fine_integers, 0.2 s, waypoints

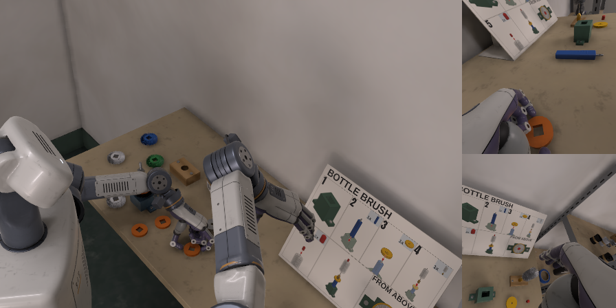R 518 58 1214, 0 0 -100, 100 0 0, 96, tips 15 -12 123, 21 106 124, 4 106 125, -13 107 122, -28 104 102. L 363 369 800, -9 -41 -91, -98 22 0, 32, tips 16 -15 108, 16 -79 109, 6 -44 74, -10 -40 66, -22 -39 59. Base. Camera 299 -742 2116, 11 75 -65, 99 -12 3
51769,5841,121354,-22215,-22200,0,9600,1495,-1202,12307,2111,10563,12424,395,10632,12533,-1254,10667,12163,-2814,10435,10223,36343,36894,80020,17404,-21661,3768,3153,1573,-1475,10843,1557,-7902,10882,621,-4352,7439,-977,-3987,6585,-2155,-3905,5923,0,0,0

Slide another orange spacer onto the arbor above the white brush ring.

51748,5858,121392,-22214,-22202,1,9600,1492,-1200,12307,2112,10562,12425,393,10631,12533,-1256,10666,12164,-2815,10434,10224,36345,36895,79619,17477,-21527,3830,1888,1773,-2575,10643,1757,-6702,10782,622,-4354,7450,-982,-4004,6559,-2136,-3906,5926,-10,5,2
